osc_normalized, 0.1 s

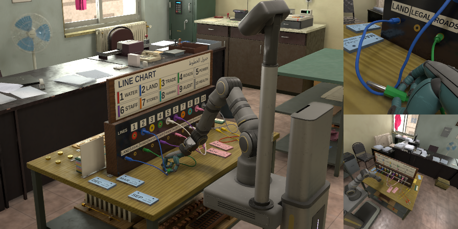R 488 11 3, -10 50 -86, 98 20 0, 3, tips 14 26 91, 16 45 92, 5 36 58. Base. Camera -730 1518 942, 59 -74 -32, -79 -62 -1

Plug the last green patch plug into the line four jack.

[-0.010, -0.041, 0.045, -0.004, -0.021, -0.040, 1.00, -0.001, 0.008, -0.005, 0.000, 0.000, 0.000, 0.000, 0.000, 0.000, 0.000, 0.000, 0.000]
